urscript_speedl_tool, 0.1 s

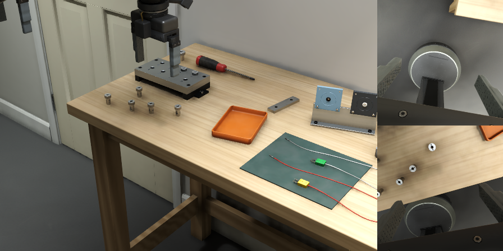R -83 500 1119, 0 100 0, 71 0 -70, 110. L -429 423 1206, 0 100 0, 71 0 -70, 110. Camera 669, -1 51 86, 100 2 0

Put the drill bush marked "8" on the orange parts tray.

speedl(in_tool([0.001, -0.002, 0.085, 0.00, 0.00, 0.00]), a=5) # right
rq_move(0) # right
speedl(in_tool([0.002, 0.003, 0.081, 0.00, 0.00, 0.00]), a=5) # left
rq_move(0) # left
